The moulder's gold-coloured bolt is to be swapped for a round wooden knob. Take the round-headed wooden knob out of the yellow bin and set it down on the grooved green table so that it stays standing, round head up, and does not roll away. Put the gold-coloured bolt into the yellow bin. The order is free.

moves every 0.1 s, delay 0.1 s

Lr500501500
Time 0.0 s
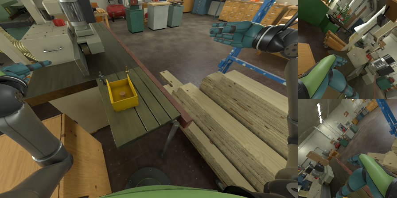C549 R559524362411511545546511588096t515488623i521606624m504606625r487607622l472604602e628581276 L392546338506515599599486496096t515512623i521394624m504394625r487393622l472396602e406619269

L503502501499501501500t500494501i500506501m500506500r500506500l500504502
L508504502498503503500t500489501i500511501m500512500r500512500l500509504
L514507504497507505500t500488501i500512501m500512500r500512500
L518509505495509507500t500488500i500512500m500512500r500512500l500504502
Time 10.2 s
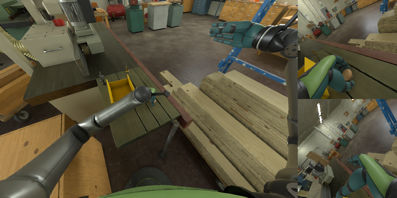C549 R559524362411511545546511588096t515488623i521606624m504606625r487607622l472604602e628581276 L507620355518598505492507401041t515481624i521425626m503425626r488429622l472428610e422605294

hold
hold
hold
hold
L500492500t500502500i500498500m501498500r500498500l500499500
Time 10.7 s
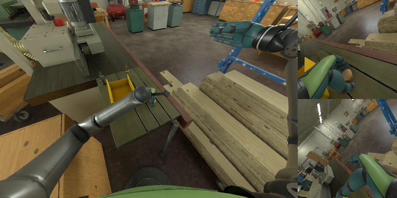C549 R559524362411511545546511588096t515488623i521606624m504606625r487607622l472604602e628581276 L507620355518598505492507401052t515487624i521420626m503420626r488420622l473417610e422605294

L499482500
L498472503501499500500e501487511
L496466507501498499500e501483513
L489464517502496497500
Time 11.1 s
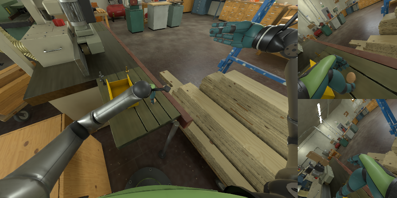C549 R559524362411511545546511588096t515488623i521606624m504606625r487607622l472604602e628581276 L506611356518598506493508401055t515488624i521418626m504418626r488418622l472416610e423602297

L481468527503493496500
L475479534504491494500
L472488539506490493500
L470495541506489493500
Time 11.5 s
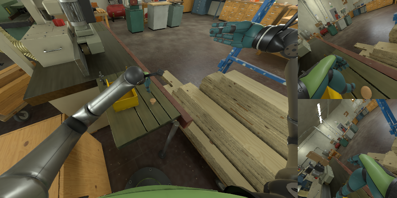C549 R559524362411511545546511588096t515488623i521606624m504606625r487607622l472604602e628581276 L498599368524596513505513401055t515488624i521418626m504418626r488418622l472416610e421597300

L470497542506488493500
L470497542507487492500e493499498
L470497542507487492500e495499499
L470497542507487492500e499499500
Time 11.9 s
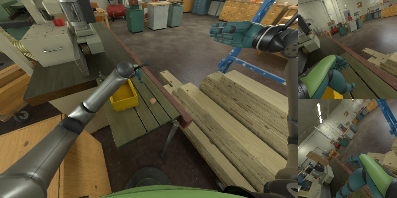C549 R559524362411511545546511588096t515488623i521606624m504606625r487607622l472604602e628581276 L485597387532591527524520405055t515488624i521418626m504418626r488418622l472416610e417596299

L472497541508487492500e502499501
L471497541508486492500e504498503
L471498542507487492500
L471497542507488492500
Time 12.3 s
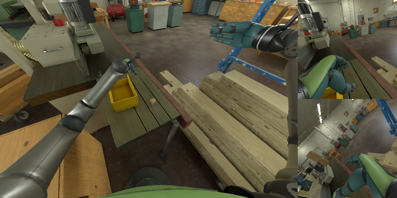C549 R559524362411511545546511588096t515488623i521606624m504606625r487607622l472604602e628581276 L472595406535583543545525414055t515488624i521418626m504418626r488418622l472416610e418595300

L472497542507488493500
L473500540506489494500
L475504536505491495500
L479509530504493496500
